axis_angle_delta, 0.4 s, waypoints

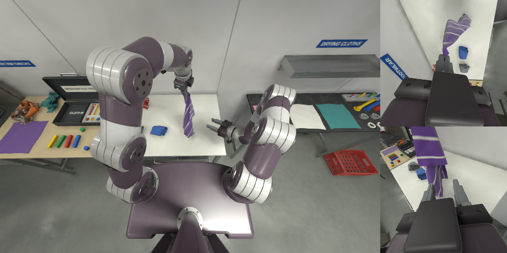R 427 -133 1076, 58 75 -30, 79 -61 0, 46. L 502 31 1283, 25 1 -97, -89 41 -23, 2. Base. Head 0 60. Camera 10 -2 1762, 50 0 -87, 0 -100 0

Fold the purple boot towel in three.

right position: -0.5 2.6 0.6; rotation: 0.00 0.01 -1.00 12.0; gripper: 5.0
left position: 1.8 0.1 -0.3; rotation: -0.32 -0.60 0.73 1.9; gripper: 0.3
base: 0.0 0.0 0.0
